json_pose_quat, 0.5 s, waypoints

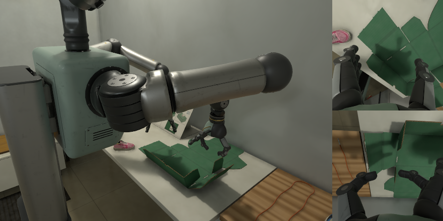R 511 -160 185, 0 0 -100, -12 99 0, 45, tips 0 -32 129, 23 102 129, 0 30 131, -23 102 129. L 513 197 150, 0 -1 -100, 70 -71 0, 126, tips 0 75 145, 23 -74 147, 0 -74 146, -23 -74 147. Base. Camera -161 -653 702, 59 71 -38, 78 -63 2
{"right": {"position": [0.511, -0.160, 0.185], "rotation": [0.002, -0.062, 0.998, 0.000], "gripper": 0.045, "thumb": [0.000, -0.032, 0.129], "index": [0.023, 0.102, 0.129], "middle": [0.000, 0.030, 0.131], "ring": [-0.023, 0.102, 0.129]}, "left": {"position": [0.513, 0.197, 0.150], "rotation": [0.003, 0.925, 0.379, -0.001], "gripper": 0.126, "thumb": [0.000, 0.075, 0.145], "index": [0.023, -0.074, 0.147], "middle": [0.000, -0.074, 0.146], "ring": [-0.023, -0.074, 0.147]}, "base": [0.000, 0.000, 0.000]}

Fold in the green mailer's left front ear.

{"right": {"position": [0.512, -0.137, 0.193], "rotation": [0.002, -0.088, 0.996, 0.000]}, "left": {"position": [0.508, 0.202, 0.164], "rotation": [0.003, 0.906, 0.423, -0.001], "thumb": [0.000, 0.076, 0.145], "index": [0.023, -0.073, 0.147], "middle": [0.000, -0.073, 0.147], "ring": [-0.023, -0.073, 0.147]}}
